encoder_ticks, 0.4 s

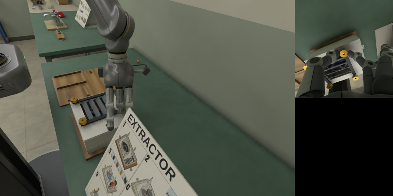R joints -10 35 -54 124 25 45 39, 398 -279 110, -4 -8 -100, -49 -87 9, 20, tips 0 -23 175, 30 113 167, 0 20 177, -30 113 166. Torso joints 823. Base. Camera 195 -686 511, 49 61 -63, 80 -59 5
1936,2442,1434,3459,2334,2566,2493,20,0,-23,175,30,113,167,0,20,177,-30,113,166,823,0,0,2048

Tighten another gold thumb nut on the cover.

1879,2543,1328,3425,2402,2708,2837,5,0,-3,167,30,105,172,0,-10,163,-30,107,171,823,0,0,2048
